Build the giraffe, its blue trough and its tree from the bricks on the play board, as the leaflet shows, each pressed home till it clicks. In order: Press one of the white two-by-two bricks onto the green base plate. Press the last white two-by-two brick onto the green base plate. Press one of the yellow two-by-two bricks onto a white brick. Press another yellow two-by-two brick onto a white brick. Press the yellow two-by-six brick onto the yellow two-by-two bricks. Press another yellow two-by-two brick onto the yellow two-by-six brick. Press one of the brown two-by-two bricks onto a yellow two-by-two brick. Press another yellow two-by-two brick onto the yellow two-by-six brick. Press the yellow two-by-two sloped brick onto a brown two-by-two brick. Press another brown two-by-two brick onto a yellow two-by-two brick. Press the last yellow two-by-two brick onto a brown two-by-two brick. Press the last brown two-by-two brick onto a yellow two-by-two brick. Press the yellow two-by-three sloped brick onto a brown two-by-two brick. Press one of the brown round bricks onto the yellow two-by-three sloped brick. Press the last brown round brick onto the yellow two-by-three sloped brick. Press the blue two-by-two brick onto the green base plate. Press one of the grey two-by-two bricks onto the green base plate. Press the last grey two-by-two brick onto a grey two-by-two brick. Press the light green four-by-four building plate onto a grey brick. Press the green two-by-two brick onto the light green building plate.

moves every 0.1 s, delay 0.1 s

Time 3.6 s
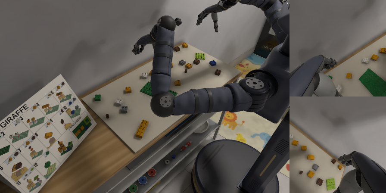C544 R586651541500600500428500570096t515488623i521606624m504606625r487607622l472604602e671627563 L505655477500600500572500430096t515512623i521394624m504394625r487393622l472396602e517648391

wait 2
Li501500500r500511501l500502501
Li502500500m501500500r500542494l502524507
Li502500500m502500500r502563467l506554496
Lr503549448l507560468
Lr502521458l504536455
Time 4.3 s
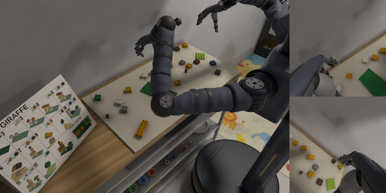C544 R586651541500600500428500570096t515488623i521606624m504606625r487607622l472604602e671627563 L505655477500600500572500430096t515512623i523394624m506394625r489458589l477452596e517648391

Ll501510466
Ll500500487
Lt500499500i501502501m500501500r500499495l501499494
L498503499500499500500t500491501i500512501m500509500r500499496
L493507498500497500500t500489501i500514501m500512500
